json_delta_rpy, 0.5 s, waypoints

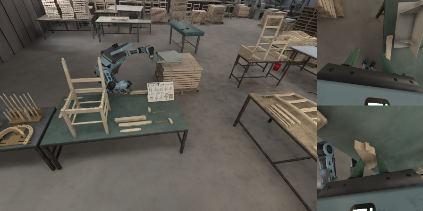R 314 -193 672, -47 -15 -87, 30 -95 0, 34. L 591 337 1039, 14 2 -99, 27 -96 2, 59. Base. Camera 1528 -1915 2130, -25 73 -64, 93 37 4

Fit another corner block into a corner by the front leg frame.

{"right": {"position": {"x": 0.0, "y": 0.0, "z": 0.1}, "rotation": {"roll": -0.4, "pitch": -0.3, "yaw": 0.1}, "grip": 0.00}, "left": {"position": {"x": -3.9, "y": 10.2, "z": -45.2}, "rotation": {"roll": -1.0, "pitch": 8.1, "yaw": 2.6}}, "base": {"forward": -0.3, "left": -0.2, "turn_left": 0.0}}
